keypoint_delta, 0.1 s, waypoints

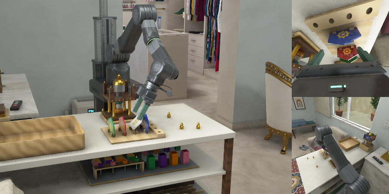R -36 479 1568, -46 88 -9, 19 0 -98, 110. Base. Camera 564, 0 25 97, 100 0 0

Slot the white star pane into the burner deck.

R499531500500499501500499501 B500500500
